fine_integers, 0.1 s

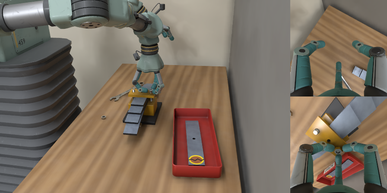R 502 88 933, 1 0 -100, 96 29 0, 24, tips 0 -20 132, 17 10 133, -17 10 133. L 498 418 1040, 57 25 -78, 75 -55 37, 80, tips 0 48 147, 41 -24 147, -41 -24 147. Base. Camera 698 -824 1368, -21 87 -44, 98 21 -4
50177,8817,93279,18677,25198,25,2355,0,-2006,13246,1706,950,13256,-1709,990,13257,49774,41782,104029,25135,14533,10041,7956,0,4798,14709,4107,-2393,14659,-4149,-2380,14665,0,0,0

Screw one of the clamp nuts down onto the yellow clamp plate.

50165,8791,93237,18640,25228,4,1566,0,-1556,13246,1306,750,13256,-1309,790,13257,49772,41784,104030,25136,14533,10042,8019,0,4821,14711,4142,-2403,14661,-4185,-2390,14668,9,0,2
